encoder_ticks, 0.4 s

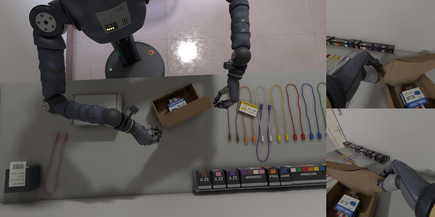R joints 51 33 -49 105 45 -56 69, 601 -22 979, 8 67 -74, 99 0 10, 0, tips 15 40 124, 17 52 125, 5 51 124, -12 49 122, -28 49 110. L joints 50 68 -50 101 86 -37 40, 595 266 978, 13 -66 -74, -99 -7 -10, 0, tips 16 -40 124, 21 -53 125, 4 -52 125, -12 -50 122, -28 -50 109. Torso joints 665. Base. Camera 614 -19 1778, -12 7 -99, 41 91 1
2627,2418,1490,3242,2559,1407,2833,0,15,40,124,17,52,125,5,51,124,-12,49,122,-28,49,110,2612,2821,1475,3200,3032,1632,2500,0,16,-40,124,21,-53,125,4,-52,125,-12,-50,122,-28,-50,109,665,0,0,2048

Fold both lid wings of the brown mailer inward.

2589,2371,1484,3325,2319,1259,3065,0,17,62,114,19,37,119,5,47,122,-12,47,120,-28,49,110,2578,2843,1480,3328,2660,1598,2944,0,17,-62,115,20,-40,120,5,-46,122,-12,-47,120,-28,-51,109,665,0,0,2048
